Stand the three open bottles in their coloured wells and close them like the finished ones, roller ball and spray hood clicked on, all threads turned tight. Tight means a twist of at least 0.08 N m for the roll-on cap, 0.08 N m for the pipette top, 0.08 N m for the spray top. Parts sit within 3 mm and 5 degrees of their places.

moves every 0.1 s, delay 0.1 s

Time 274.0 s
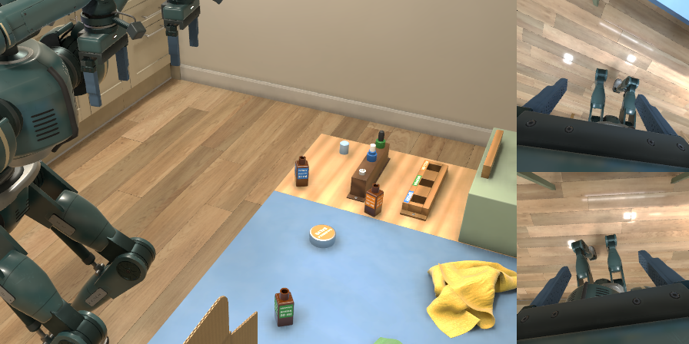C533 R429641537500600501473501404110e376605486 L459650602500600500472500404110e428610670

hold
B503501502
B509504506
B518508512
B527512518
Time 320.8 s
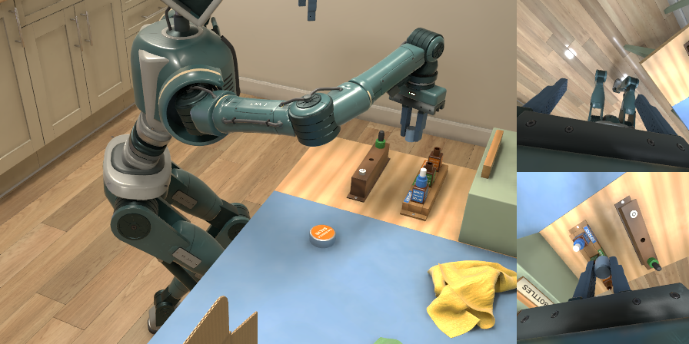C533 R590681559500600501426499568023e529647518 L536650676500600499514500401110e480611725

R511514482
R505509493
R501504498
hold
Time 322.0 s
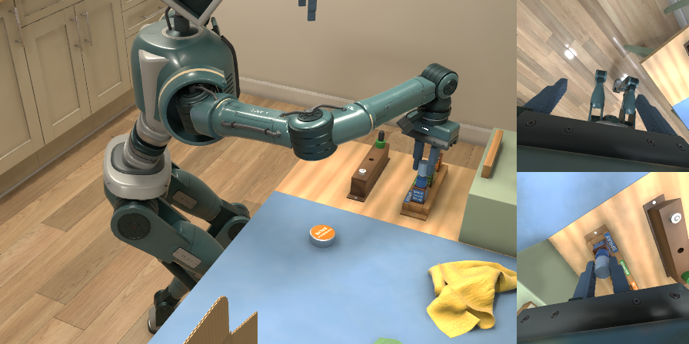C533 R596697550500600500426500568023e529654515 L536650676500600500514500401110e480611725

R500511500
R500511500
R500515501
R500516501
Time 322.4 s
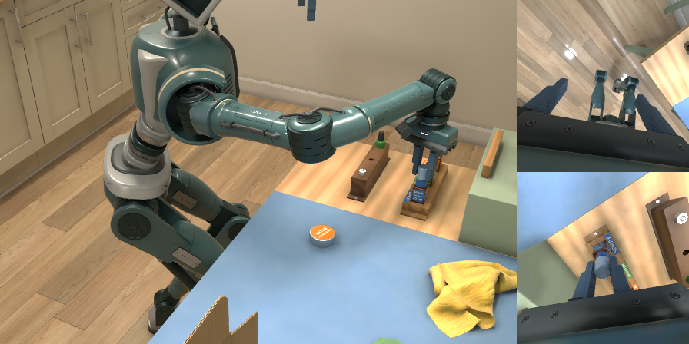C533 R596699550501600500427501568023e529655515 L535650676500600499514499401110e480610725

R500515500
R500509501
R500504501
R500503501
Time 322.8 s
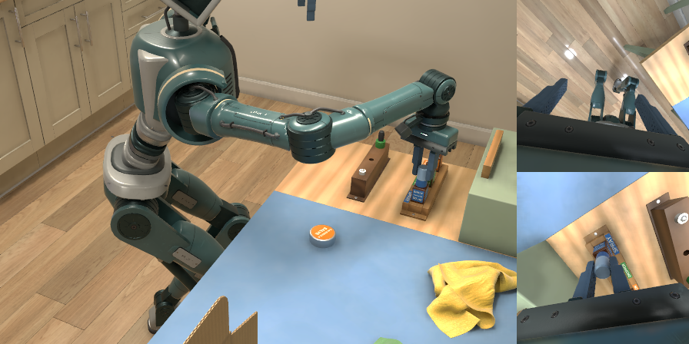C533 R596699550501600500427500568023e529655515 L535650676500600499514500401110e480611725

hold
hold
hold
R500500500500500500500
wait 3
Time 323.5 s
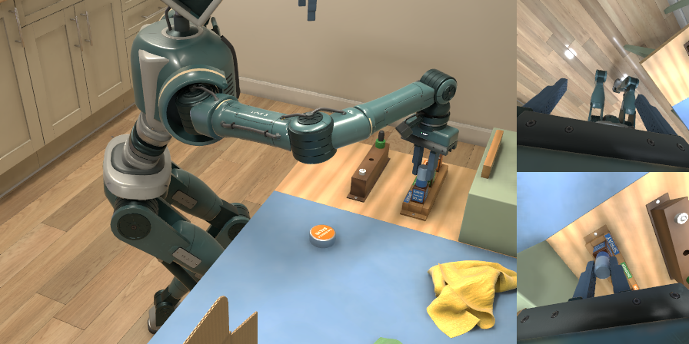C533 R596699550501600500427500568023e529655515 L536650676500600500514500401110e480611725

R500500500500500500510
hold
hold
hold
hold
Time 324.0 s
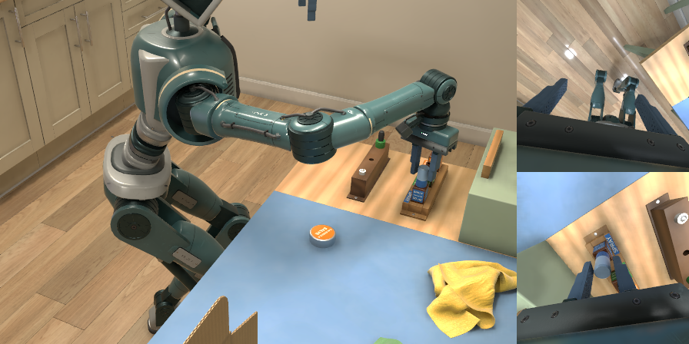C533 R596699550501600500427500568033e529655515 L536650676500600500514500401110e480611725

R500497500500493500500
R499492501501484501500
R498484502501473501500
R496478502500461500500
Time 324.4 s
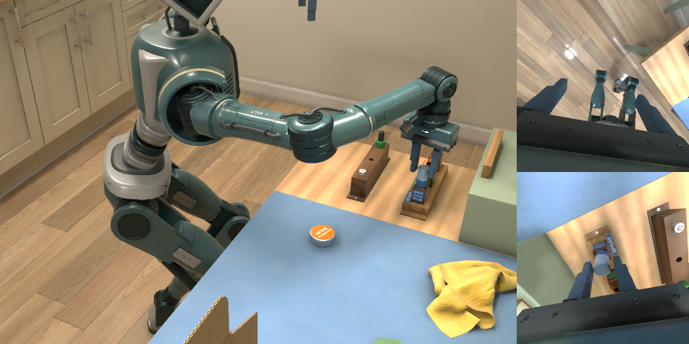C533 R595695550500600501413499549033e529654515 L536650676500600500514500401110e480611725

R487480507500453499500
R476488513500447500500
R470495515500446500500
R469498516500446500503
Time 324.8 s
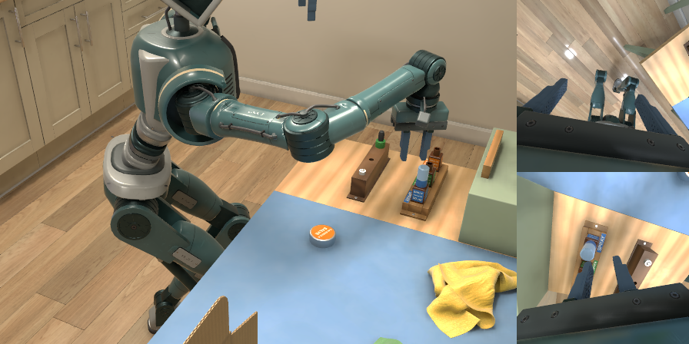C533 R588689554501600501401501484033e527653513 L536650676500600500514500401110e480611725

R469501517500446501500e491500491
R469503517500445501500
R471507516500445501500
R472513516500446501500
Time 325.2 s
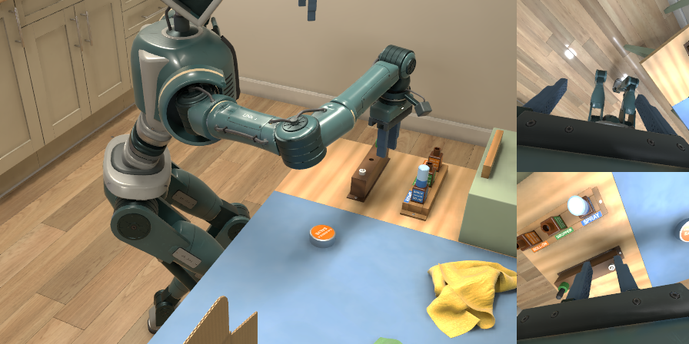C533 R574690561501600501445501416036e523654509 L536650676500600499514499401110e480611725

R478519513500449501500
R485523509500452500500
R492522504500465500500e496505496
R496518502501479501500e497503497
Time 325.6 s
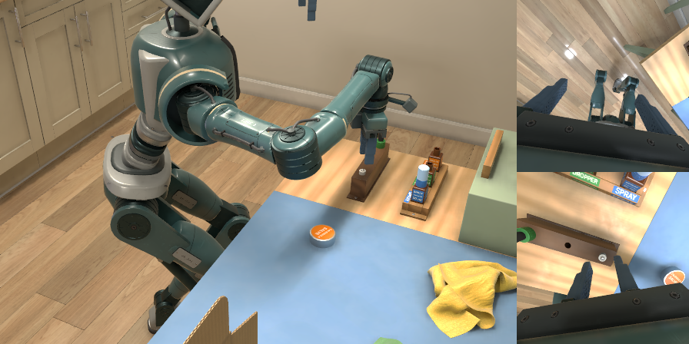C533 R565699566501600500516500401036e521658506 L536650676500600499514500401110e480611725

R499510501500490501500
hold
hold
hold
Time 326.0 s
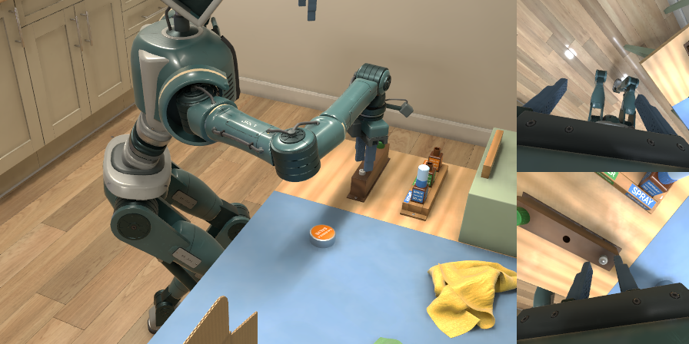C533 R565703566500600500530500404036e520659506 L536650676500600500514500401110e480611725

R499506500501500500497
R498511499501500500489
R498512499500500500500
R499510500500500500474
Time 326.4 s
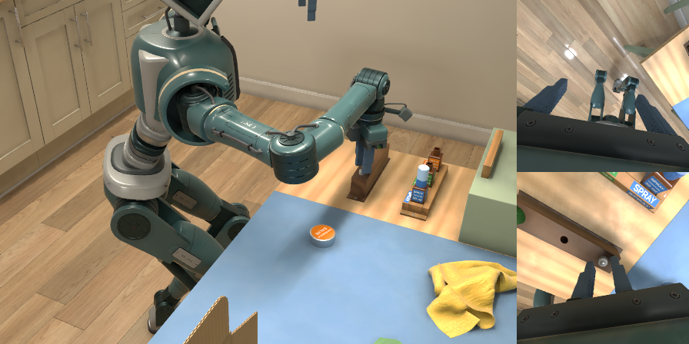C533 R564706566500600501530501404025e520660505 L536650676500600500514500401110e480611725

hold
R500502500
hold
R500500500
R500493500
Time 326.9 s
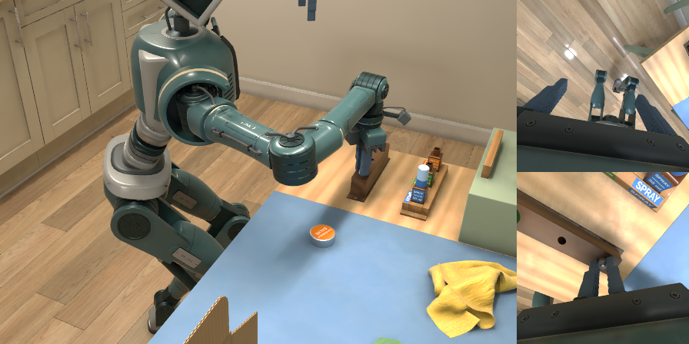C533 R564707566500600501530501404013e520661505 L536650676500600499514500401110e480611725

R501483500
R502469500500502500500
R506460501499503500500
R523464507499504500500
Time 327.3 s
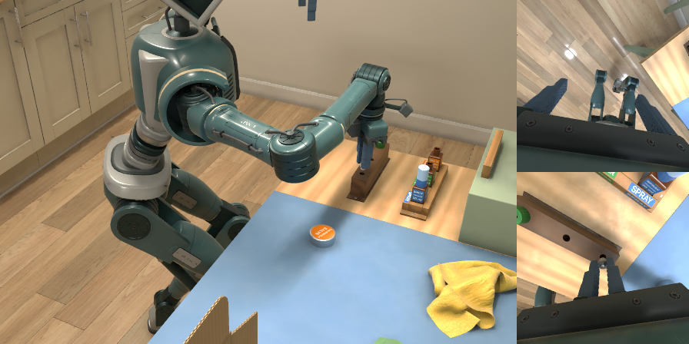C533 R565700566500600501529501404013e520659506 L536650676500600500514500401110e480611725

R541474514500504500500
R551485518500504500500e530486537
R554493519500504499500
R555498519500504499500
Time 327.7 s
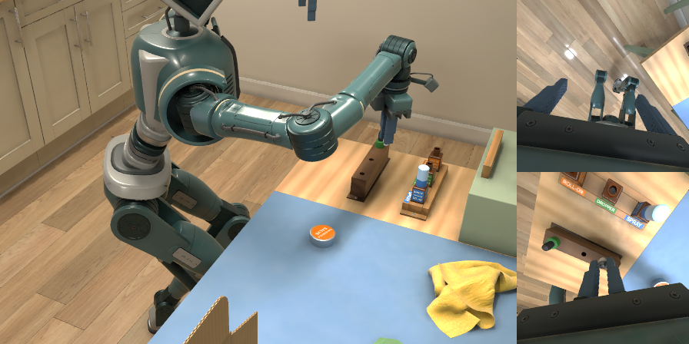C533 R580688571499600501523501403013e530653517 L536650676500600500514500401110e480611725

R555502519500504499500
R551506518499504499500
R545508516499503499500
R531511510
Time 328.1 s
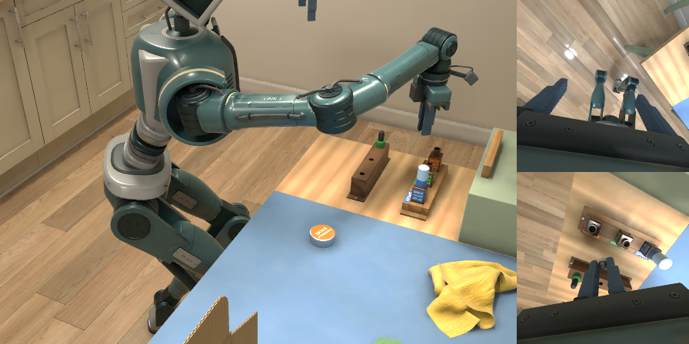C533 R605688581499600501516501401013e544651545 L536650676500600500514500401110e480611725

R518512505500501499500
R509508501
R503504501500500499500
R500501500
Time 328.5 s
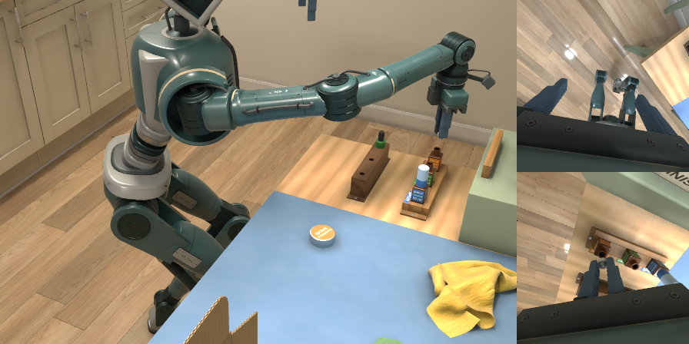C533 R612692583500600501515501401013e545652552 L536650676500600500514500401110e480611725

hold
R500501500
R499508501
R498516501
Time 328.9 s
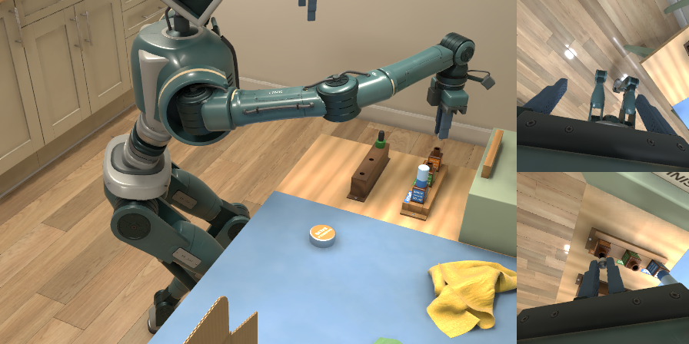C533 R612692583500600501515501401013e545652551 L536650676500600500514500401110e480611725

R498518500
R499515501
R500513501
R500511500
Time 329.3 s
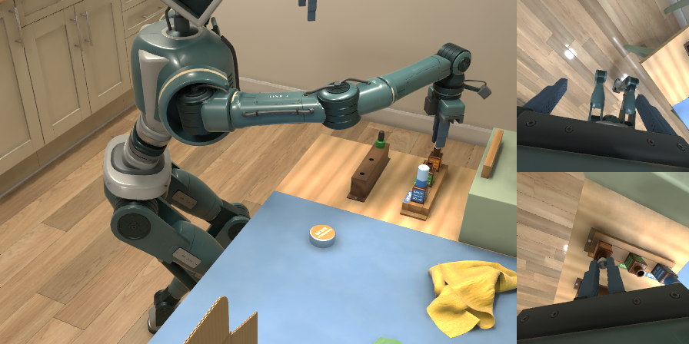C533 R612699583500600501515501401013e545655548 L536650676500600500514500401110e480611725

R500512500
R500516500
R500517500
R500515500
